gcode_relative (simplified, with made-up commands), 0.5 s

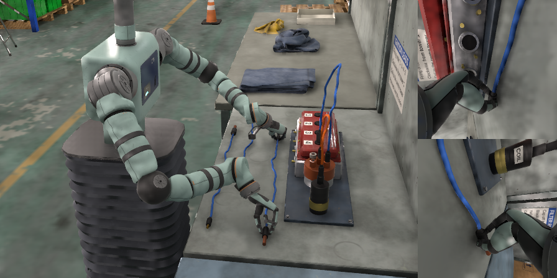R 490 -270 815, 0 -52 -85, 100 0 0, 5, tips 13 25 104, 13 50 105, 6 36 57. L 490 362 812, 0 60 -80, -100 0 0, 4, tips 13 -27 104, 14 -49 105, 6 -37 57. Base. Camera 576 -1479 1729, -18 88 -45, 98 18 -4

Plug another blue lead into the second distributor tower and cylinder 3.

T1 G91 G1 X-3.2 Y0.0 Z41.4 A8.6 B0.2 C0.1 S0.0
T1 M100 (middle) 0.1 0.1 -1.4
T2 G91 G1 X-3.7 Y0.1 Z11.2 A-9.0 B0.4 C0.0 S0.0
T2 M100 (middle) 0.0 -0.1 -1.4
